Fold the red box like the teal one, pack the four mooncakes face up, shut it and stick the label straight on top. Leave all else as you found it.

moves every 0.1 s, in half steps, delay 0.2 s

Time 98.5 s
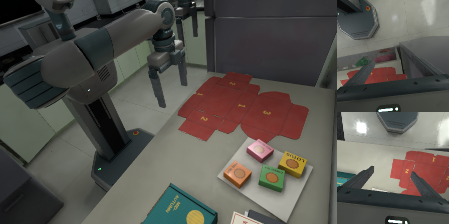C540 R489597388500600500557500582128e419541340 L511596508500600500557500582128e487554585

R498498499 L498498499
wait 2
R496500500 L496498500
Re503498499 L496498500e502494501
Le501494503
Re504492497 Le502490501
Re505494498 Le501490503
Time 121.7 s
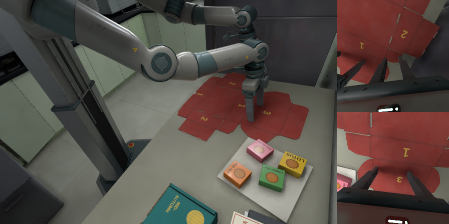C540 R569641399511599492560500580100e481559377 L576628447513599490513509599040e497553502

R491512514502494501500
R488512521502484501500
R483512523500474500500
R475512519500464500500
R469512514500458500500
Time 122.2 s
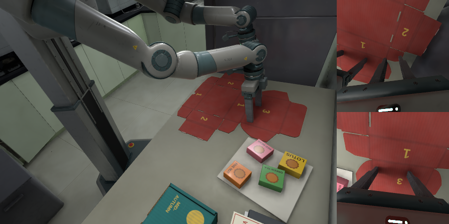C540 R568644401511599492557500582100e482558379 L576628447513599490513509599040e497553501

R464512505500454500500
R462512500502452501500
R464512492502456501500
R467512491501460503500e483516461
R472512489501470503500e487510467
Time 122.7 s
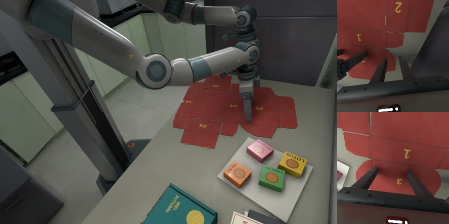C540 R563644404514599496530500595100e477563375 L576628447513599490513509599040e497553501

hold
R487512494500490500500
hold
hold
hold
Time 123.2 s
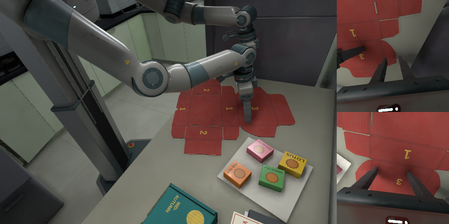C540 R560644403514599498515500599100e474566369 L576628447513599490513509599040e497553501

R493490497 L504508497500502496500
R495472491 L507518494499502493500
R504468458503500495500 L510528493499502488500
R516470419506504487470 L509528495498502486500
R520482386508506484500 L509528495498502486500
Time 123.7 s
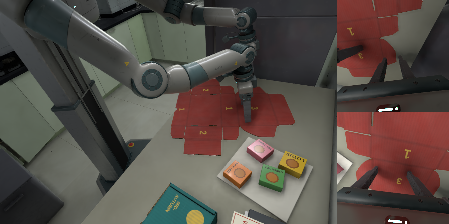C540 R560642402514599498514500599100e473566368 L577630447515598489514509599040e496553501

R526488373507506481460 L510528493498504486500
R528490370508506479470 L511528494498502486500
R526494378507504481500 L511530494498502486500
R520494410505504485500
L503510499
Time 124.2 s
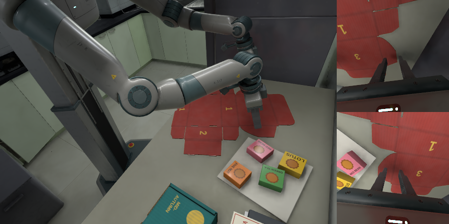C540 R565639380525597502517494598040e468568352 L579636445524596488517509598040e494557501

hold
hold
hold
hold
hold
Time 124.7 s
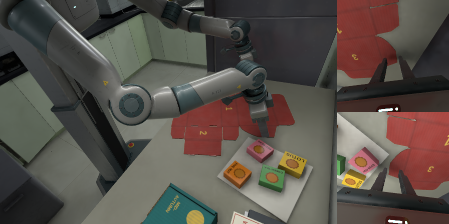C540 R567638371530595503518491598040e464568345 L580638445527595487517508598040e492558501

L497496501
L495496502
hold
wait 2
L497496501
hold
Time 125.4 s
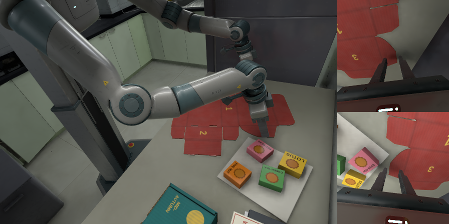C540 R567639371530595503518491598040e464568345 L580638445527595487517508598040e492559501

hold
R496516503502500501500 L496516498498500499500
R497532505503500499500 L495534497496500500500
R497534507 L494538495
R498522510503500499500 L494524493
R500508518 L495508482
R502500525500500500500 L492500474
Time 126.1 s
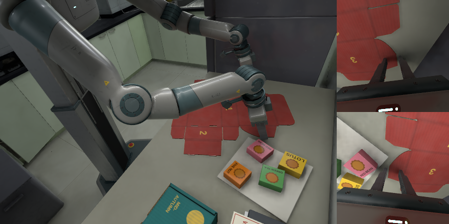C540 R567643372530595504518490598040e464569347 L580643445527595485517510598040e491559500

R502488529496500500500 L493486472505500498500
R502472523490500502500 L495470478510500498500
R505454531e522486510 L494454471
R504446535500498500500 L491446467
R498452514517498497500 L493452488484502501500
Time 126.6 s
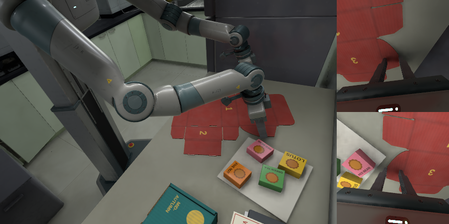C540 R567642373529596499518495598041e465569349 L579641443528596491517505598041e491559498

R493468490531498495500 L496464505469502505500
R491502472545498493500 L493482481462502506500
R493528464548500492500 L490496442467500504500
R494538480544500492500 L482518406479500503500
R498530499534502494500 L480540400
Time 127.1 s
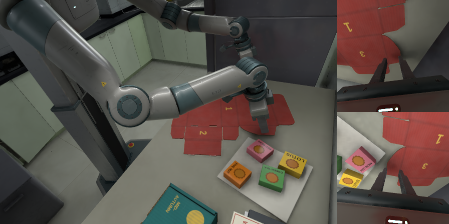C540 R567636373531594513517481597040e464568344 L579634441526594478517518597040e491559503

R502512519 L485554429
R505496531510500498500 L490554460
R505478537 L494538489
R504462535
R506454545
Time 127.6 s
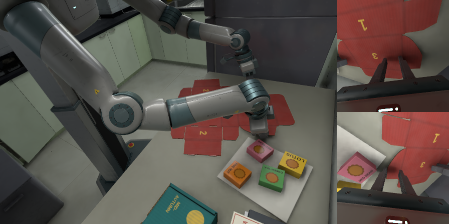C540 R567641373534589530516463591040e459570341 L576642425525593472517524596040e490561491

R508454554
R512464569
R513480581503500499491
R513494577
R510510569500500500492
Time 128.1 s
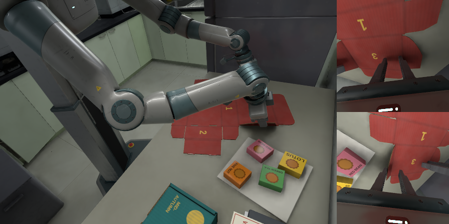C540 R568632381535589530516463591038e461570343 L577642426526593474517522596040e490560490

R509526557
R507536547 L494514499
R505544536 L495492506
R502548523 L496466518
R500542513 L502448552e503496563
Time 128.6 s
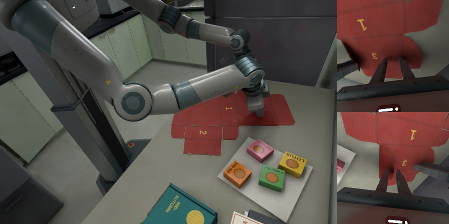C540 R570636393535589530516463591024e464570352 L577642425526593474517523596040e490560490

R497530505 L510444587e505492584
R494518504 L514466608
R492518503 L514496606497500501500
L515520577490500502500
L508532544484500501500
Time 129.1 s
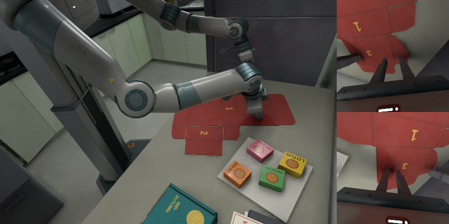C540 R571640396536589530516463591023e465570355 L578634438525593472517524596040e490560502

L501532512479500503500
L498526490479500503500
L496512476483500503500
L493498468
L494478466
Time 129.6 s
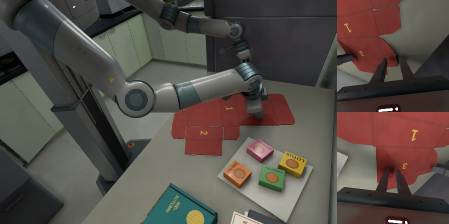C540 R571641396536589530516463591023e465571355 L579640446523590463517534593040e489561507

L493464464
L491454454
L489452444
L487464430
L485478423497502501492
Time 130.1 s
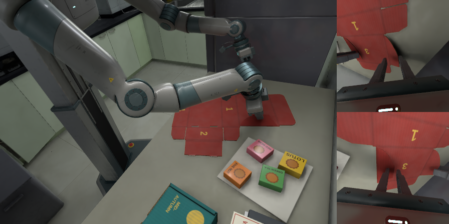C540 R571641395535589529516464592024e465570355 L579635441523589461516536592041e489562506

L486494427
L487508432500500500492
L489526444
L491536454
L494548466
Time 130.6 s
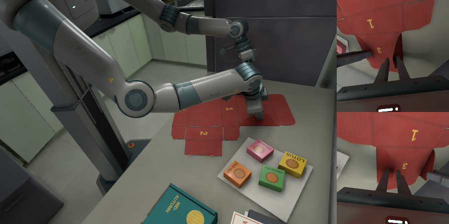C540 R571641395535589529516463592024e465570355 L576632427523589460516537591024e489562500

L493554477
L497542488
L497524496
hold
R494512504502500501505 L497506501499500502504
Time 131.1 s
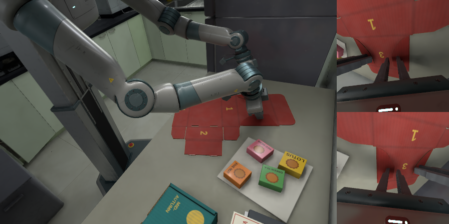C540 R571641395536589529516463592024e465570355 L575640421523589460516537591024e489562491

R494486495 L500482509
R490454478499500502500 L502452525502500501505e508494539
R487422448487500505500 L509424553515500496500
R478404428472500507503 L504408577527502495500
R444430421471498511500 L474430594529502498500
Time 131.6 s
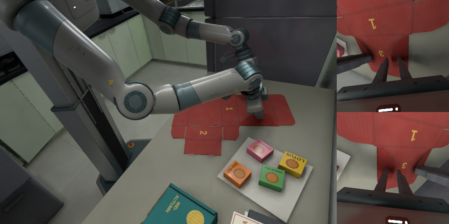C540 R571639395535589530516463591028e464571354 L576639422522589460516537592030e489562493

R410466423480498515500 L440466604523502507503
R384498428487496518500e445508428 L414500608518502513500
R374510430493496519503 L404512607515504516500
R372514434493496519500 L402514606512504517500
R370516433495496520500 L399516607512504517503
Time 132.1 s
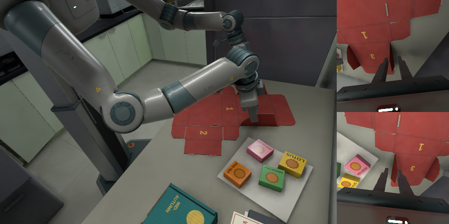C540 R557628379527595516517479596034e459570341 L568628441521595476517521596033e488562510

R369514435495498520500 L399516607511502518500
R370514433494498522504 L399516607512502517500
R369516435492498521500 L399516607512502517500
R370520437492496521500 L399520603512504517504
R373536456493496519500 L396536586512504517500e455502567
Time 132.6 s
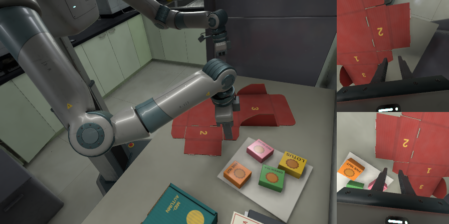C540 R531631365514598513518485597038e444572327 L548631463510598484517515598036e478565529

R382548474495496520500 L397550564512504517500
R416544491 L423546537
R453526498 L457526517
hold
L496502503501500503500
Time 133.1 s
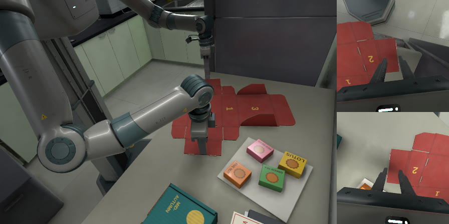C540 R508638358502600509517491598038e429573319 L529638478500600491518509598040e468566542

hold
hold
hold
R499518502 L504516497498500499500
R500534504503502499500 L507534494496502500500
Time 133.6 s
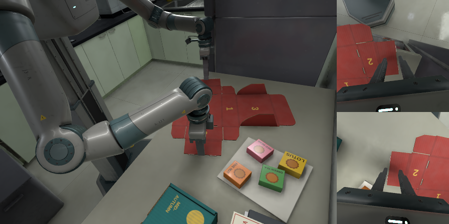C540 R508639358501600509517491598038e428573318 L529639478498600492518509598040e468567542

R501538507 L505536494
R500526509 L502526490
R503510517 L497510483
R503500526 L494500475
R504486529496500500500 L494486471504500500500
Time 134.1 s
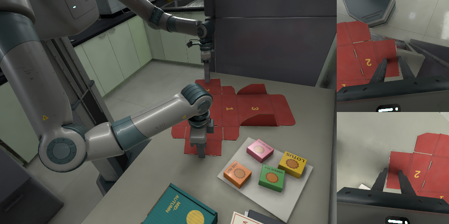C540 R508644359502599510518490598039e428574320 L530644477498599490518510598040e468568540

R503468526490500502500 L494468475510500498500
R503450530 L493452468
R504442539 L490444460
R506446549 L486446449
R506456558 L486454440
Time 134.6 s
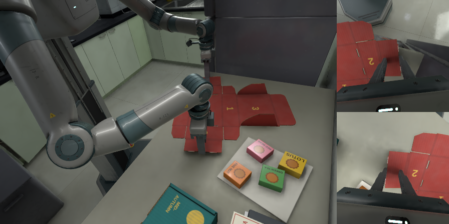C540 R509639361500600503519497598040e431575322 L530639475500600497518503598042e470568538

R508468563 L484466435
R509480566 L485480433
R506492554 L487494448
R503506532 L490508469
R494528489 L499530513
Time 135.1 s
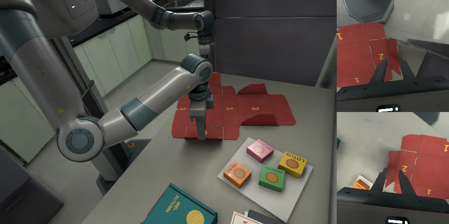C540 R510630369500600502519498598040e437574326 L528629466500600498518502598041e474567534

R488546450 L506548549
R484554426 L510554573
R485540429 L510544573
R493484453503500493500 L505512551493504501500
R506424478500500487500 L501476531493510497500
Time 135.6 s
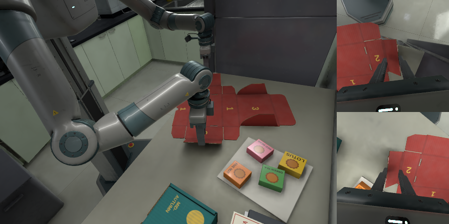C540 R509635363500600503518497598039e434574323 L529634473500600497518503598040e472567536

R528408526498500481500 L497454512490522493500
R555428561496500480500 L494448499485534489500
R578462589493500481500 L497452492484542486500
R591482602493500481500 L498458481483546485495
R591494607493500481500 L496468471483546485500
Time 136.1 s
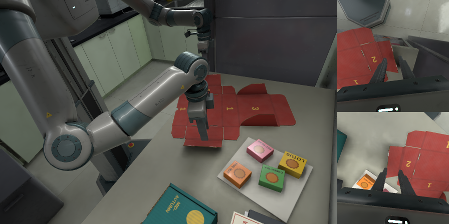C540 R514624364510599503518495598038e433572320 L530630477502599490531509595040e469564545

R591498607496502480497 L492478461482546487495
R590498606496502480500 L488488455482546487500
R590498606495500478500e569500589 L487496452480548486496
R590498606494500480500 L488500450481548484500
R591498607494500480500 L488502450481546484496
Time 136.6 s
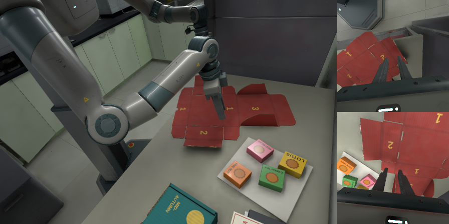C540 R531623383521598499518497598035e448575337 L529625472506597478558515580031e468561550

R591498607496500480500 L488504450483546485500
R591498607497500479497 L490504451483546485495
R590498606495500478500 L490508451483546485500
R590498606495500478500 L490510451481546484496
R590500604494500480500 L489518453481546484500
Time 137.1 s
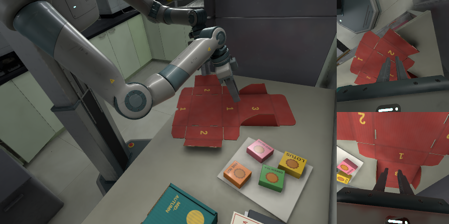C540 R552623407535593495518498598032e461574356 L527625461506592462584516552018e467562551

R593506603496500480497 L491522458481546484486
R595514599496500480500 L492528461483546485500
R588524590496500480500e549452607 L493532464483548485500
R563520563 L493536468483548485500
R534510531498500490500 L494538471483546485500
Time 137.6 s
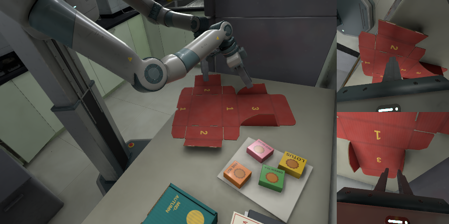C540 R571624428547588491518500598029e472568378 L525630453500586449597511520000e467563549

L493538472483546485500
L493538472483544485500
L496528480487532490500
hold
L497502496497506496500
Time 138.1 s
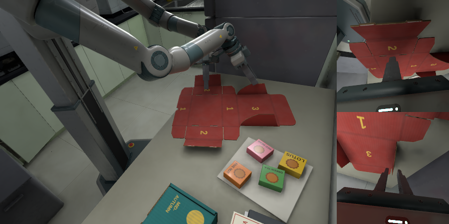C540 R578626434552585490518501598029e476563388 L524637447491580441599503489000e469565544

L498498499
hold
L498498499
hold
hold
R499498497 L499498497
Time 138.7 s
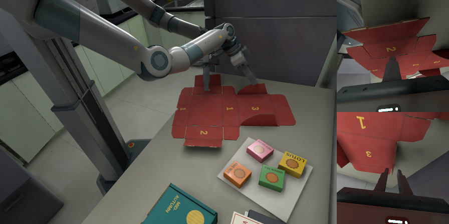C540 R578627434552585490518501598029e476564388 L524639446489578439598500482000e469566542

R497498496
hold
R497498496
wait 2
R510514498501500498497 L498512499
R520532496 L498526499
R529546494500500500497 L496538500
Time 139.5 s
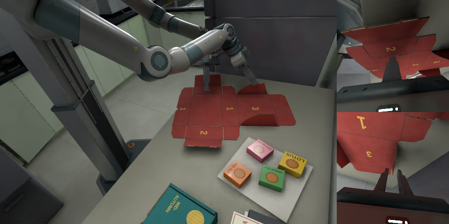C540 R578627434552585490518501598029e476564388 L525639446489579439598500482000e469566542

R532548493 L493538501
R524532496502500501497 L490530502502500501500
R512518497
R504506497502500501497
R501502498500500500500
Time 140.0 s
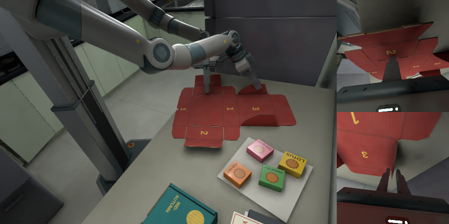C540 R582634433552585490518501598022e479559393 L525642446489578438598499482000e469567540

R501500498500500500497
hold
R501498498500500500497
hold
R499498497500500500497
